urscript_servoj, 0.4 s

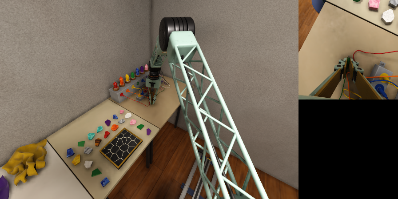R joints -8 59 76 4 51 -154, 932 145 27, -10 3 -99, 35 94 0, 11. Torso joints 155. Base. Head -2 40. Camera 65 207 774, 77 -3 -64, -4 -100 0
servoj([-0.1418, 1.0263, 1.3228, 0.0625, 0.8895, -2.6890])
rq_move(240)
set_torso([0.155])
set_base([0.000, 0.000, 0.0000])
set_head([-0.0361, 0.6967])

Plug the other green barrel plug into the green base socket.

servoj([-0.1268, 0.9740, 1.3480, 0.0594, 0.9169, -2.7007])
rq_move(255)
set_base([0.000, 0.000, -0.0004])
